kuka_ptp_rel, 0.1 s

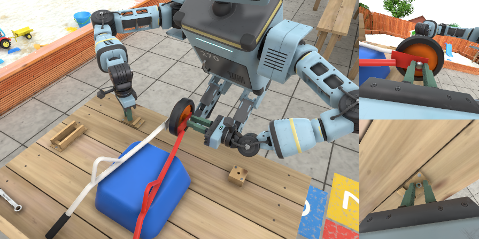R joints 124 39 -100 105 -93 80 -94, 512 -176 23, 1 1 -100, -35 -94 -1, 22. L joints -53 118 56 118 35 35 -144, 459 114 133, 16 -99 0, -99 -16 1, 20. Torso joints 295. Base. Camera 972 479 758, -55 -45 -70, -63 77 0

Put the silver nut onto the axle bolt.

R: PTP_REL {A1 -0.09, A2 0.02, A3 -0.03, A4 -0.01, A5 -0.09, A6 -0.07, A7 -0.01}
L: GRIP(16.1)
